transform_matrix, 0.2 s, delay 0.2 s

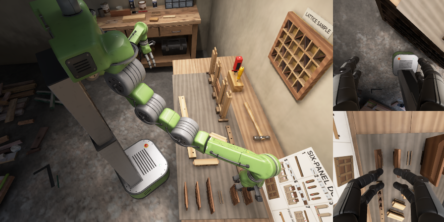R 320 -697 140, 0 0 -100, -82 57 1, 22, tips 19 -19 146, 18 19 147, -18 18 147, -18 -18 147. L 428 314 230, 0 0 -100, 0 -100 0, 126, tips 18 74 147, 18 -74 147, -18 -74 147, -18 74 147. Base. Camera -43 -694 989, 31 54 -78, 81 -58 -8
right matrix: -0.573 -0.819 -0.003 0.320 -0.819 0.573 0.004 -0.697 -0.001 0.005 -1.000 0.140; gripper: 0.022; thumb: 0.019 -0.019 0.146; index: 0.018 0.019 0.147; middle: -0.018 0.018 0.147; ring: -0.018 -0.018 0.147
left matrix: 1.000 -0.001 -0.002 0.428 -0.001 -1.000 0.002 0.314 -0.002 -0.002 -1.000 0.230; gripper: 0.126; thumb: 0.018 0.074 0.147; index: 0.018 -0.074 0.147; middle: -0.018 -0.074 0.147; ring: -0.018 0.074 0.147
base: 0.000 0.000 0.000

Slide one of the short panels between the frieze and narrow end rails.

right matrix: -0.573 -0.819 0.002 0.315 -0.819 0.573 0.005 -0.696 -0.006 0.001 -1.000 0.141; index: 0.018 0.018 0.147; middle: -0.018 0.019 0.147
left matrix: 1.000 -0.001 0.002 0.423 -0.001 -1.000 0.002 0.314 0.002 -0.002 -1.000 0.232
base: -0.036 -0.003 -0.001
